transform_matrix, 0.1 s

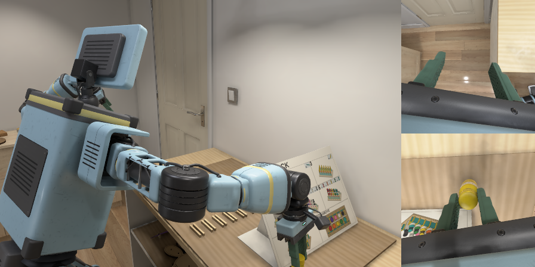R 268 -726 103, -3 -20 -98, -100 9 1, 29. L 414 396 339, 57 0 -82, -41 -86 -29, 70. Base. Camera -354 -932 651, 71 63 -30, 66 -75 -1
right matrix: -0.083 -0.996 -0.032 0.268 -0.975 0.087 -0.203 -0.726 0.205 0.014 -0.979 0.103; gripper: 0.029
left matrix: 0.708 -0.412 0.573 0.414 -0.504 -0.864 0.003 0.396 0.494 -0.291 -0.819 0.339; gripper: 0.070
base: 0.000 0.000 0.000

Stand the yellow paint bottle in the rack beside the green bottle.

right gripper: 0.000
